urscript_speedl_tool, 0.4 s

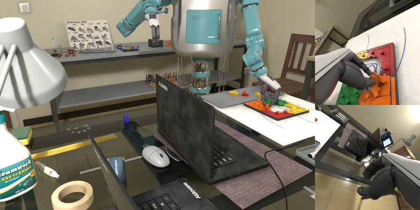R -13 179 1293, 0 100 0, 9 0 -100, 31, tips 15 24 124, 24 70 125, 6 70 125. L 510 435 1107, -3 100 1, -89 -4 46, 2, tips 15 -34 125, 16 -57 126, 7 -44 71. Base. Camera 469, 0 37 93, 100 1 0

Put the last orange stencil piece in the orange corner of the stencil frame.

speedl(in_tool([0.000, 0.000, 0.000, 0.00, 0.00, 0.00]), a=5) # right
rq_move(170) # right
set_thumb([0.000, 0.000, 0.000]) # right
set_index([0.000, 0.000, 0.000]) # right
set_middle([0.000, 0.000, 0.000]) # right
speedl(in_tool([-0.001, 0.001, 0.013, 0.00, 0.00, -0.07]), a=5) # left
rq_move(255) # left
set_thumb([0.000, 0.000, 0.000]) # left
set_index([0.000, 0.000, 0.000]) # left
set_middle([0.000, 0.000, 0.000]) # left
set_base([0.000, 0.000, 0.000])
